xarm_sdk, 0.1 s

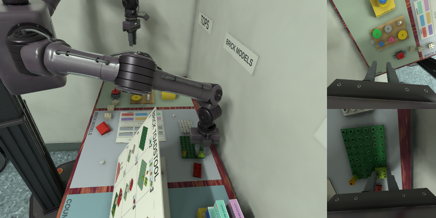R 560 -451 25, 1 -1 -100, 89 -45 1, 24. L 516 202 292, 0 0 -100, -78 -63 0, 25. Base. Camera 146 -841 642, 40 70 -59, 88 -47 4
right.set_servo_cartesian([559.9, -451.3, 24.7, 179.5, 0.2, 63.2])
right.set_gripper_position(189)
left.set_servo_cartesian([515.8, 202.1, 292.2, 180.0, 0.0, -51.0])
left.set_gripper_position(191)
base.move(0.0, 0.0, 0.0)

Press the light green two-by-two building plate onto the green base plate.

right.set_servo_cartesian([559.8, -450.7, 24.4, 179.6, 0.2, 63.2])
right.set_gripper_position(305)
left.set_servo_cartesian([515.8, 202.2, 292.0, 180.0, 0.0, -51.0])
base.move(-0.1, 0.1, 0.0)
